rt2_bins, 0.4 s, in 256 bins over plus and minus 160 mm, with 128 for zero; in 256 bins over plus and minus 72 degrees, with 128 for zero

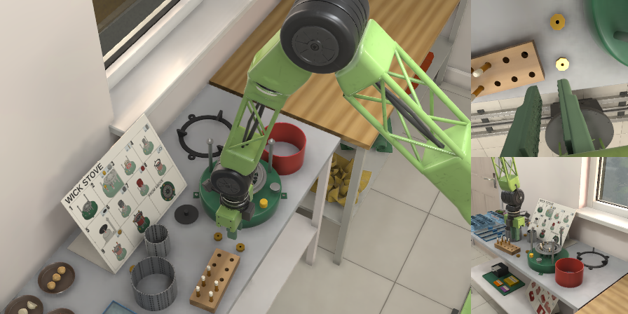R 722 118 92, 0 -1 -100, 12 -99 1, 20. Base. Camera 247 925 1445, 33 -57 -75, -86 -51 0

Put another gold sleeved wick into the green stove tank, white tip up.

0 139 190 112 128 128 120 206 128 128 128
